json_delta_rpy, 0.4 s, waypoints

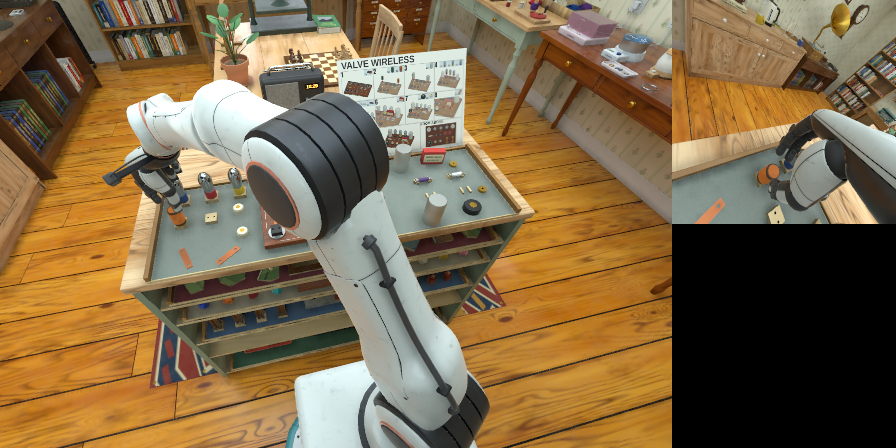R 637 428 106, 0 0 -100, 77 64 0, 44, tips 21 34 177, 34 99 179, 9 99 178, -14 57 94, -31 55 85. Base. Camera 16 141 672, 62 -14 -77, -23 -97 0

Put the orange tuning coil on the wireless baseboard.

{"arm": {"position": {"x": -1.2, "y": -0.9, "z": -39.3}, "rotation": {"roll": 0.4, "pitch": -0.3, "yaw": 0.0}, "thumb": {"thumb_x": 0.2, "thumb_y": 0.1, "thumb_z": 0.0}, "ring": {"ring_x": -0.1, "ring_y": 0.0, "ring_z": 0.1}, "little": {"little_x": 0.3, "little_y": 0.0, "little_z": 0.0}}, "base": {"forward": 0.1, "left": 0.0, "turn_left": 0.0}}
